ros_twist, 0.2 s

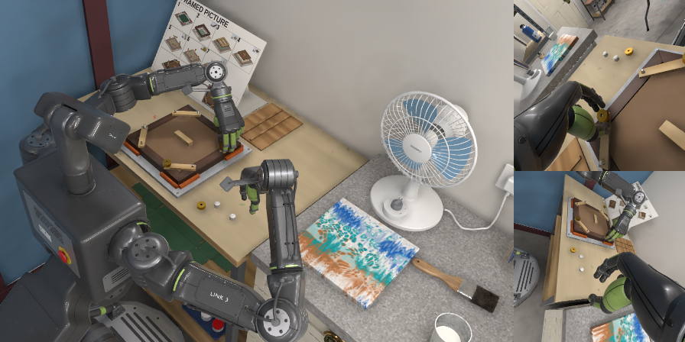R 332 -239 196, 0 0 -100, 49 87 0, 31, tips 15 24 124, 23 70 125, 6 70 125, -10 41 66, -21 39 59. L 533 64 63, -1 0 -100, 32 95 0, 28, tips 15 -25 124, 23 -68 126, 7 -68 125, -9 -39 62, -21 -39 57. Base. Camera -358 -825 1191, 55 46 -70, 70 -71 8

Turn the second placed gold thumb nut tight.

right_twist: {linear: {x: 0.000, y: 0.000, z: 0.000}, angular: {x: 0.00, y: 0.00, z: 0.00}}
right_gripper: {position: 0.031}
right_thumb: {thumb_x: 0.000, thumb_y: 0.000, thumb_z: 0.000}
right_index: {index_x: 0.000, index_y: 0.000, index_z: 0.000}
right_middle: {middle_x: 0.000, middle_y: 0.000, middle_z: 0.000}
right_ring: {ring_x: 0.000, ring_y: 0.000, ring_z: 0.000}
right_little: {little_x: 0.000, little_y: 0.000, little_z: 0.000}
left_twist: {linear: {x: -0.002, y: 0.001, z: -0.001}, angular: {x: 0.02, y: 0.01, z: 1.83}}
left_gripper: {position: 0.028}
left_thumb: {thumb_x: 0.000, thumb_y: 0.000, thumb_z: 0.000}
left_index: {index_x: 0.000, index_y: 0.000, index_z: 0.000}
left_middle: {middle_x: 0.000, middle_y: 0.000, middle_z: 0.000}
left_ring: {ring_x: 0.000, ring_y: 0.000, ring_z: 0.000}
left_little: {little_x: 0.000, little_y: 0.001, little_z: 0.007}
cmd_vel: {linear: {x: 0.000, y: 0.000}, angular: {z: 0.00}}
